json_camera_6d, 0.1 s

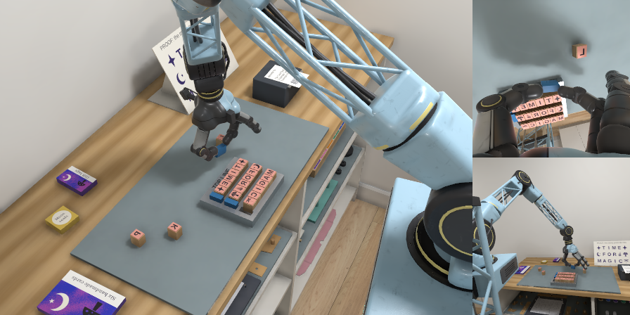R -39 -26 1381, 11 68 72, 66 -59 46, 25, tips 0 -27 157, 30 106 171, 0 22 161, -30 106 171. Base. Camera 996, 0 -74 -67
{"arm": {"position": [-0.039, -0.026, 1.381], "rotation": [-0.740, -0.432, 0.516, 0.664, -0.592, 0.457], "gripper": 0.025, "thumb": [0.000, -0.027, 0.157], "index": [0.030, 0.106, 0.171], "middle": [0.000, 0.022, 0.161], "ring": [-0.030, 0.106, 0.171]}, "base": [0.000, 0.000, 0.000]}

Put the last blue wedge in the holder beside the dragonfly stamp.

{"arm": {"position": [-0.025, 0.001, 1.352], "rotation": [-0.943, -0.190, 0.274, 0.322, -0.734, 0.598], "gripper": 0.010, "thumb": [0.000, -0.024, 0.156], "index": [0.030, 0.107, 0.170], "middle": [0.000, 0.018, 0.158], "ring": [-0.030, 0.106, 0.171]}, "base": [0.000, 0.000, 0.000]}
